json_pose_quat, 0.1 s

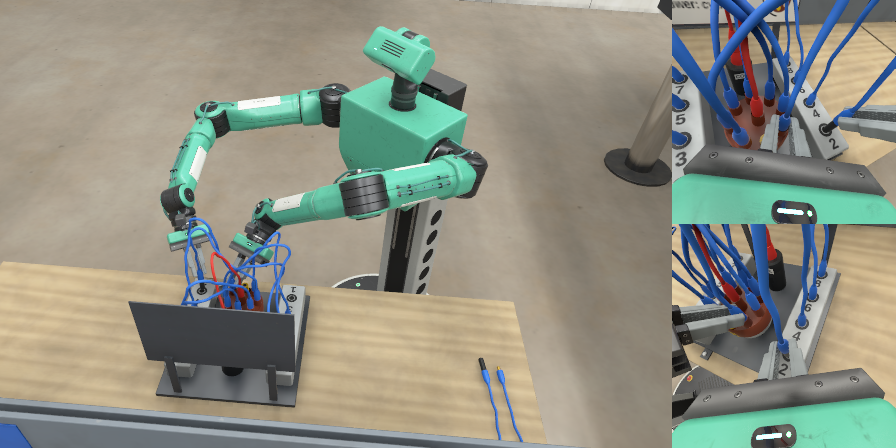R 707 -134 137, 23 67 -71, 95 -32 0, 15. L 657 -40 135, 79 17 -59, 21 -98 0, 15. Base. Camera 1186 820 1219, -55 -51 -66, -71 71 4
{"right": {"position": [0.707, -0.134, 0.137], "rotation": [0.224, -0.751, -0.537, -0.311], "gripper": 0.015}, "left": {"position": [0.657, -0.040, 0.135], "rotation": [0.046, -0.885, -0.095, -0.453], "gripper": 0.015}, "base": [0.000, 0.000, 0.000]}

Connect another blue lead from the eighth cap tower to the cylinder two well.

{"right": {"position": [0.708, -0.134, 0.136], "rotation": [0.225, -0.751, -0.537, -0.311], "gripper": 0.000}, "left": {"position": [0.657, -0.039, 0.116], "rotation": [0.046, -0.896, -0.094, -0.432], "gripper": 0.000}, "base": [0.000, 0.000, -0.001]}
